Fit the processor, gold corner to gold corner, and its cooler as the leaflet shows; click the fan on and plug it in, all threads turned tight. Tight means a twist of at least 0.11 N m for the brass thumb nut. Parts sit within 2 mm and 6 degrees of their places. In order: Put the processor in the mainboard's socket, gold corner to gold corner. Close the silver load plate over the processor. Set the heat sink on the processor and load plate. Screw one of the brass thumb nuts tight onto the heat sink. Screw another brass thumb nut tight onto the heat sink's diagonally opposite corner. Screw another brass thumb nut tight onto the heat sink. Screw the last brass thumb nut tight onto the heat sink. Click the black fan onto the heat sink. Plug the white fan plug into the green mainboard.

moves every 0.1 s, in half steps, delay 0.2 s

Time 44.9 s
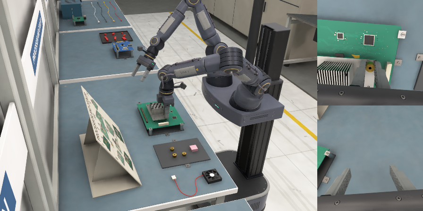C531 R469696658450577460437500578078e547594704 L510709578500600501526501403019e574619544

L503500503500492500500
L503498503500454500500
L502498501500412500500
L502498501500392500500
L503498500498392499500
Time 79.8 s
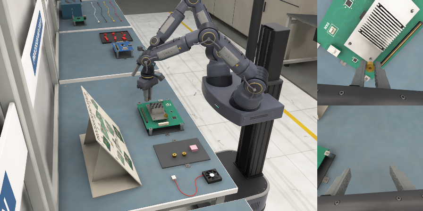C531 R469696658450577460437500578078e547594704 L487702606500600500434500424017e558610597

hold
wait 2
L503506500
L503514500498500499500e491512495
L503522500
L503524500
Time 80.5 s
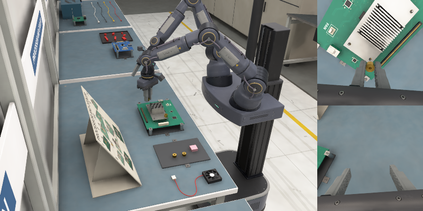C531 R469696658450577460437500578078e547594704 L487702605500600500434500425017e558610597

L503518500
L501512498
L501508498
L503508500502506501500
L503504500502546501500
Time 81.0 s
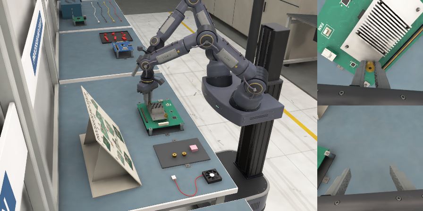C531 R469696658450577460437500578078e547594704 L487708605501600499434500425017e556613597

L503504500500588500500
L503504500500606500500
L503504500500612500500
L503504500500614500500
L503504500500614500500
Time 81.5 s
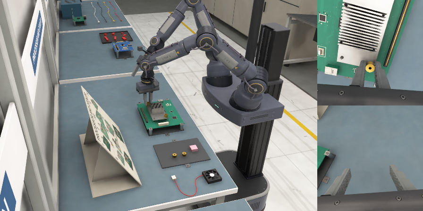C531 R469696658450577460437500578078e547594704 L487708605500600499405500468017e555613592

L503504500500614500500
L504504498500610500500
L504504498500612500500
L504504498500612500500e492518464
L504504498500612500500
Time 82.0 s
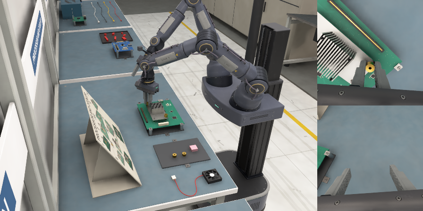C531 R469696658450577460437500578078e547594704 L487708605499600499426500567017e554615584

L504504498500612500500
L504504498500612500500
L504502498500612500500
L504502498500614500500
L504502498500612500500
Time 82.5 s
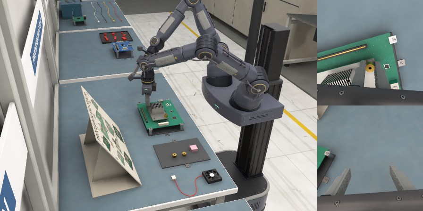C531 R469696658450577460437500578078e547594704 L487708606499600500520500598017e553619576

L504502498500612500500
L503502497500612500500e493526472
L503502497500612500500
L503502497500610500500
L503502497500610500500
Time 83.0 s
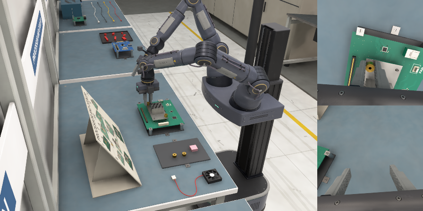C531 R469696658450577460437500578078e547594704 L487709606500600501595500530017e552624570

L503502497500610500500
L503502497500612500500
L503502497500614500500e495526482
L503502497502612501500
L503502497502602501500
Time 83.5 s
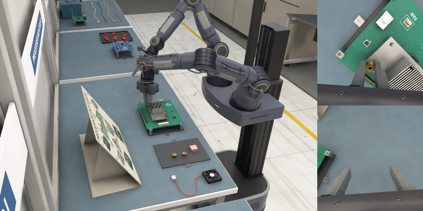C531 R469696658450577460437500578078e547594704 L487709606501600500574500433017e551628566

L503502497500564500500
L503502497500524500500
hold
hold
L503502497500502500510
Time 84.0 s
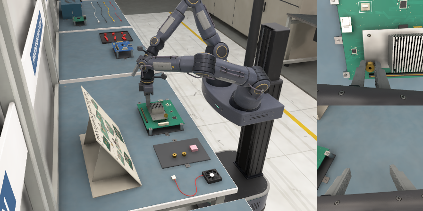C531 R469696658450577460437500578078e547594704 L487709606501600500513500401017e550632563

L503502497500502500507
hold
hold
hold
hold
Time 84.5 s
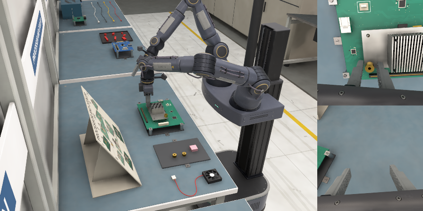C531 R469696658450577460437500578078e547594704 L487709605501600500512500401027e550632563

L503498500500474500500
L502498501500430500500
L502498501499400502500e502488510
L501498498499392502500
L503498500500388500500
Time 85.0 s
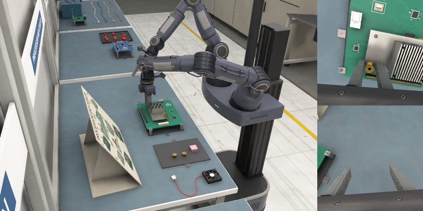C531 R469696658450577460437500578078e547594704 L487709606501600500545500411024e550631564

L502498501500388500500
L503498500500388500500
L501498498502390501500
L501498498500392500500
L503498500500392500500e501490517
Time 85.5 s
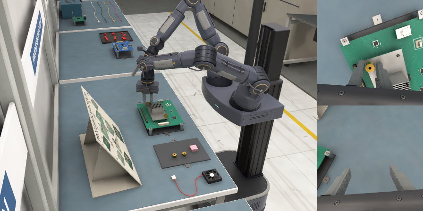C531 R469696658450577460437500578078e547594704 L487709605500600500600500495024e551626568

L503498500500390500500
L503500500500390500500
L502498501500388500500
L503498500500388500500
L501498498500388500500
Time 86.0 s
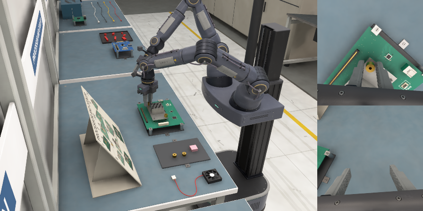C531 R469696658450577460437500578078e547594704 L487709606500600500555500583024e553621573

L503498500500388500500
L503498500500392500500
L503498500500392500500e501492520
L501500498500390500500
L501500498500390500500
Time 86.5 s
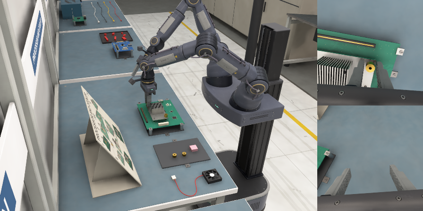C531 R469696658450577460437500578078e547594704 L487709606500600499455501589024e554617581

L503498500500390500500
L503498500502390501500
L503498500499388502500
L504498498500388500500
L503500500500390500500
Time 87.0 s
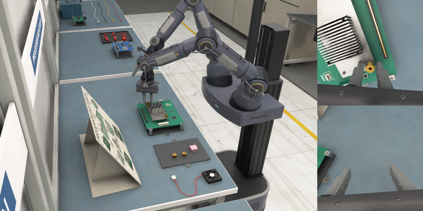C531 R469696658450577460437500578078e547594704 L487709605500600500400500506024e554614588

L501500498500392500500
L503498500500414500500
L503498500500458500500
hold
hold
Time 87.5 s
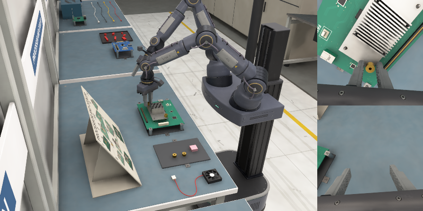C531 R469696658450577460437500578078e547594704 L487709605501600500434501425024e555613597

L503498500499500502476
Le499502492
hold
hold
hold
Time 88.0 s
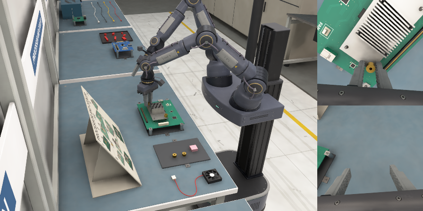C531 R469696658450577460437500578078e547594704 L487709605500600499435500424017e555613597

hold
L503498500501526498500
L503498500501570498500
L503498500502598501500
L503498500502608501500
L504498498501612498500
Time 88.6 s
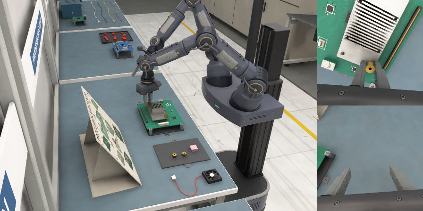C531 R469696658450577460437500578078e547594704 L487709605500600499413500450016e555613594

L504498498500610500500
L504498498500612500500
L504498498500610500500
L504498498500612500500
L504498498498610499500
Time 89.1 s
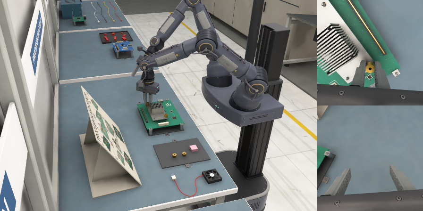C531 R469696658450577460437500578078e547594704 L487709605499600499414500551016e554615586

L504498498500612500500
L504498498500610500500e492518466
L504498498498608499500
L504498498500608500500
L504498498500608500500
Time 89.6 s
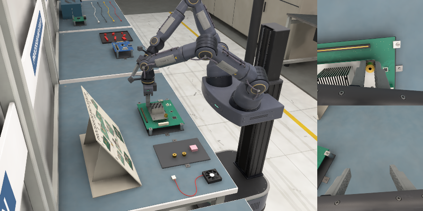C531 R469696658450577460437500578078e547594704 L487709606499600500501500600016e553618578

L504498498500612500500
L504498498500612500500
L503498497500612500500
L503498497500612500500e494524476
L503498497499612502500
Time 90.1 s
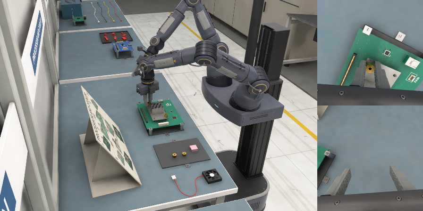C531 R469696658450577460437500578078e547594704 L487709606500600501587500550016e552622572

L503498497499612502500
L503498497500610500500
L503498497500612500500
L503498497500608500500e495524482
L503498497500608500500
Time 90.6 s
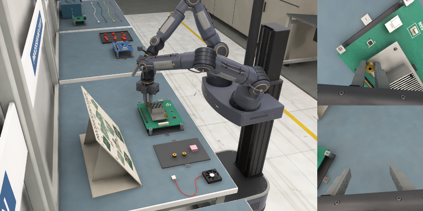C531 R469696658450577460437500578078e547594704 L487709606500600501586500449016e551628566

L503498497500608500500
L503498497500586500500
L503498497500542500500
hold
hold
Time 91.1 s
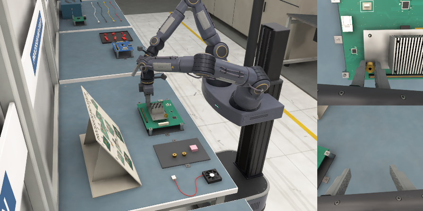C531 R469696658450577460437500578078e547594704 L487709606501600500514500401016e550632563

L503498497500500500510
L503498497500500500508
hold
hold
L502500501500490500500
L502500501500452500500
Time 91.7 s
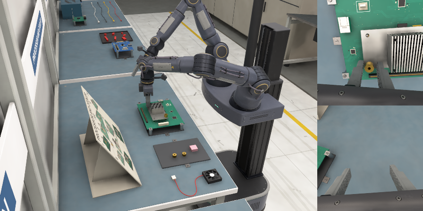C531 R469696658450577460437500578078e547594704 L487709605501600500512500401024e550633563

L503498500500412500500e503490505
L503498500502394501500
L503498500500390500500
L502498501500390500500
L502498501500390500500
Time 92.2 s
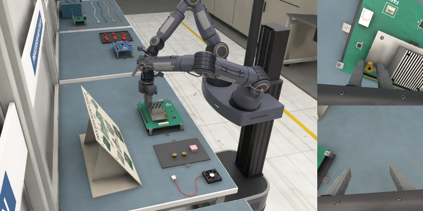C531 R469696658450577460437500578078e547594704 L487709605500600501563500422024e551630564

L503498500500390500500e502486515
L503498500500388500500
L503498500500390500500
L503498500500390500500
L501498498500390500500
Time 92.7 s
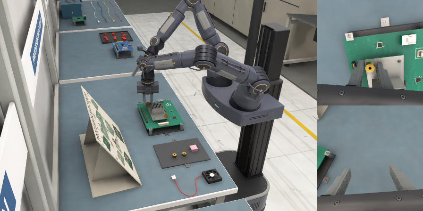C531 R469696658450577460437500578078e547594704 L487709605500600501599500516024e552625569

L501498498500392500500e501490520
L503498500500388500500
L503498500500390500500
L503498500500392500500
L501498498500390500500
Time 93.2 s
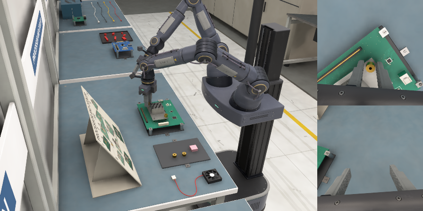C531 R469696658450577460437500578078e547594704 L487709605499600500535500594024e553620575

L501498498500388500500
L503498500500390500500
L503498500500388500500e500492521
L503498500500392500500
L503500500500390500500
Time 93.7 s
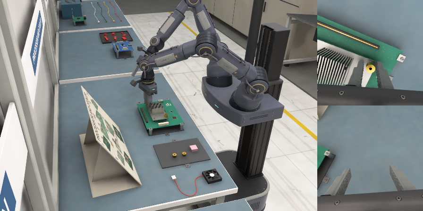C531 R469696658450577460437500578078e547594704 L487709605500600499437501577024e554616583

L503498500502390501500
L503498500502388501500
L503498500500390500500
L501498498498388499500
L501498498500400500500
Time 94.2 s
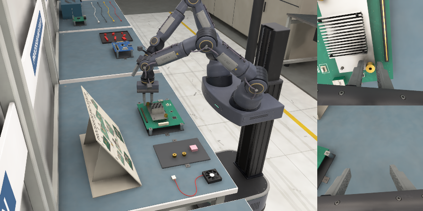C531 R469696658450577460437500578078e547594704 L487709605500600500401500485024e555614590

L503498500500436500500
hold
hold
L503500497499500502476
hold
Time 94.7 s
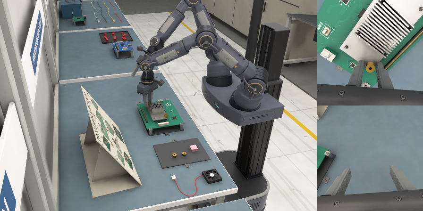C531 R469696658450577460437500578078e547594704 L487709606501600500435501424024e555613597

hold
hold
L503498500500508500500
L503498500500548500500
L503498500500590500500
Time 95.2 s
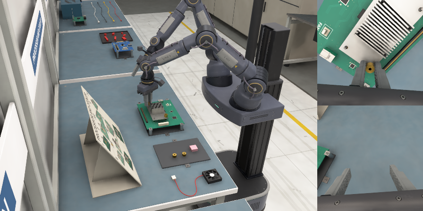C531 R469696658450577460437500578078e547594704 L487709605501600499435500424017e555613597

L503498500500608500500e495510461
L503498500501610498500
L503498500501610498500
L503498500501612498500
L503498500501612498500
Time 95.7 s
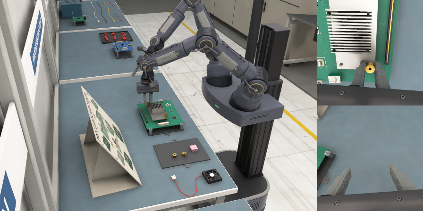C531 R469696658450577460437500578078e547594704 L487709605500600499401500490017e555614590

L503498500500610500500
L504498501500610500500
L506498500500610500500
L506498500501612498500
L506498500501612498500
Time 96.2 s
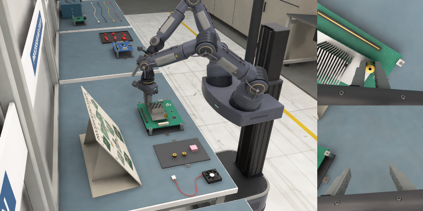C531 R469696658450577460437500578078e547594704 L486709605499600499441500581017e554616582

L504498498500612500500e494520468
L504498498500612500500
L504498498500608500500
L505498497500608500500
L505498497500612500500
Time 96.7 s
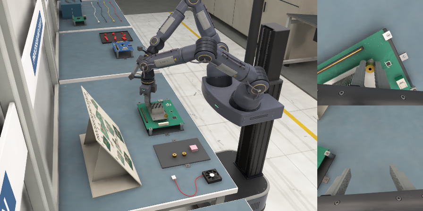C531 R469696658450577460437500578078e547594704 L486709606499600500542500591017e553620574

L504498495500610500500
L504498495500612500500
L504498495499612502500e493524478
L504498495499610502500
L504498495499610502500
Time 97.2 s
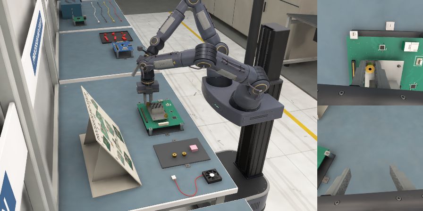C531 R469696658450577460437500578078e547594704 L487709606500600501600500510017e552625569

L503498497499608502500
L501498496500610500500
L501498496500612500500e495524485
L501498496499604502500
L501498496499564502500
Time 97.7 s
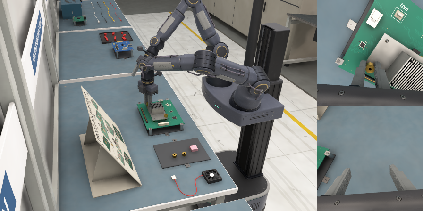C531 R469696658450577460437500578078e547594704 L487709606501600501558500419017e550630564

L501498496500522500500
hold
hold
L500498497500498500510
L501498498500498500507
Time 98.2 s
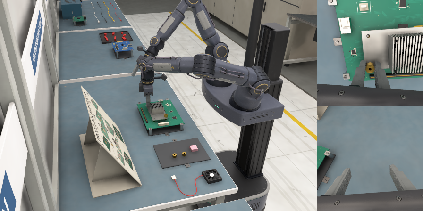C531 R469696658450577460437500578078e547594704 L487709606501600500511500401017e550633563

hold
L501498498
L503498500502490501500
L503498500500452500500
L503500500500412500500
L502498501500392500500e502488510
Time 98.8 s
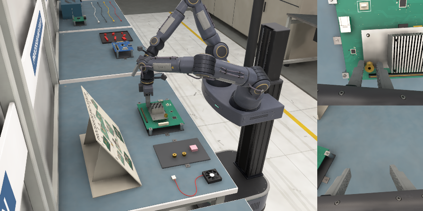C531 R469696658450577460437500578078e547594704 L487709605501600501515500401024e550633562

L503498500500388500500
L503498500500388500500
L501498498500390500500
L501498498500392500500
L502498501500388500500
